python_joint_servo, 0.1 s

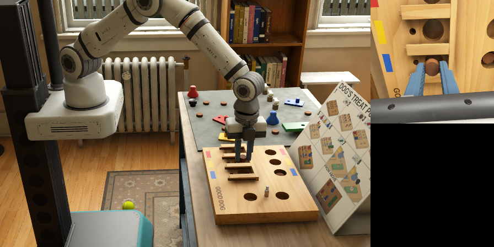R joints 33 49 82 -1 51 52, 562 -343 93, -1 1 -100, 100 10 0, 22. Torso joints 497. Base. Camera 364 -1428 751, 2 89 -45, 100 -2 0
arm.servo_j([0.578, 0.858, 1.428, -0.009, 0.886, 0.903])
arm.gripper.move(0.022)
torso.move(0.497)
base.move(0.000, 0.000, 0.000)

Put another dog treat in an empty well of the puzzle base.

arm.servo_j([0.589, 0.890, 1.403, -0.012, 0.868, 0.939])
arm.gripper.move(0.021)
